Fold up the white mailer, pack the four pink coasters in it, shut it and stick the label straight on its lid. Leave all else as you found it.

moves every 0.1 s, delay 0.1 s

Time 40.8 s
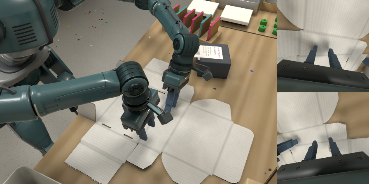C545 R505648360518598510452517414036e422598337 L522661391482593468454463419035e504606478

R512516519514500500500
R510518516511500497500
R507518511507500496500
R505518507504500497500 L500507500
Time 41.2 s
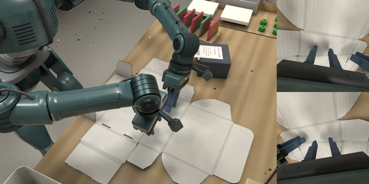C545 R510655368516594529453533418036e427605341 L522661391482593468454463419035e504606478

R503519503 L502498504501501500500
R502518501 L506491511502502499500
R500510500 L515490526505504497500
R500508500 L522495537508505495500
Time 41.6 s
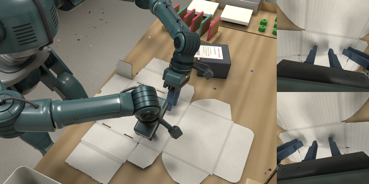C545 R512661370519593533454538419036e427609342 L523660393483594470453465419036e505605479

L525501542509506494500
L525502542509506494500
L523504539509505494500e502494515
L519509531507504496500e501494512
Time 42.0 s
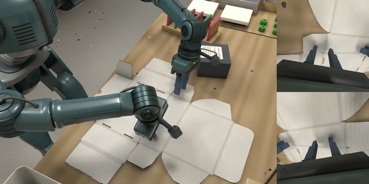C545 R512661370519593532454537419036e427609342 L533659411489598483444479420036e506603487

L511514517504503498500e501502506
L504515505502501499500
L501511500
hold
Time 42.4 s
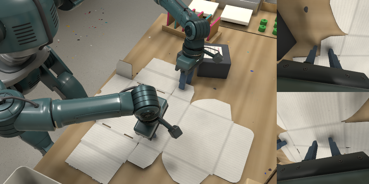C545 R512661370519593532454537419036e427609342 L538663419492599490439487421036e506603490

hold
L499503497500501500500
L497502495
L495502491
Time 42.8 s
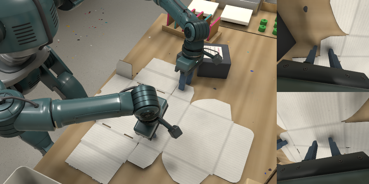C545 R512661370519593532454537419036e427609342 L538664419493599491439488422036e506603490

L495502489
L497501492
L498499495498501500500
L498495495495501494500
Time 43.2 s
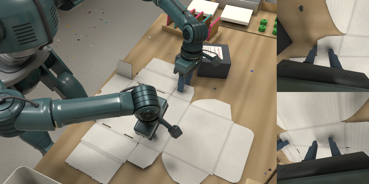C545 R512661370519593532454537419036e427609342 L537664417493599491439489422037e506603488

R500508501 L497491495492501489500
L496488494493503491500
L495487494495504495500
L495487492497502497500
